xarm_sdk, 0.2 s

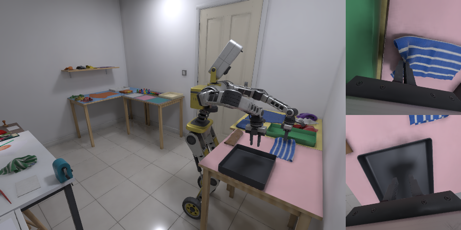R 385 -188 887, 9 -1 -100, 99 -15 9, 30. L 568 162 808, -2 -10 -99, -15 -98 10, 4. Base. Camera 428 -1255 1429, -49 80 -34, 86 51 -2
right.set_servo_cartesian([384.7, -187.6, 887.4, 175.0, -0.3, 81.6])
right.set_gripper_position(230)
left.set_servo_cartesian([567.6, 161.5, 808.0, 174.2, 0.4, -8.8])
left.set_gripper_position(32)
base.move(0.0, 0.0, 0.0)

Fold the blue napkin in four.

right.set_servo_cartesian([384.7, -187.5, 887.3, 175.0, -0.3, 81.6])
left.set_servo_cartesian([566.9, 156.2, 820.0, 174.2, 0.4, -8.8])
left.set_gripper_position(49)
base.move(-0.3, 0.0, 0.0)
